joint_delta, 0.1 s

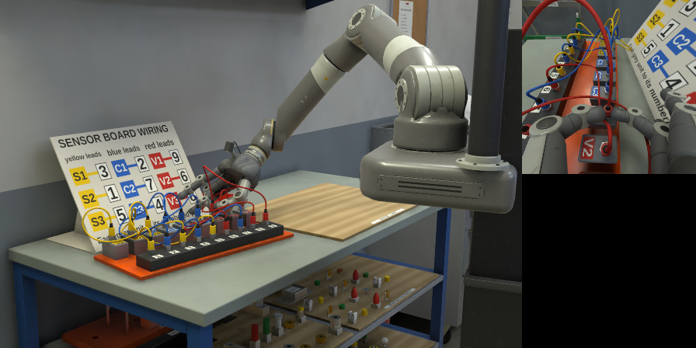R joints 60 65 34 92 11 56 -52, 619 -126 73, 30 74 -60, 92 -38 0, 6, tips 0 -17 158, 30 95 176, 0 12 161, -30 95 176. Torso joints 866. Base. Camera -159 1385 506, 38 -90 -20, -92 -39 1

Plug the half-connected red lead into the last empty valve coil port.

R500507499496500498498494t500510494i500499500m500484491r500499501 B500500500
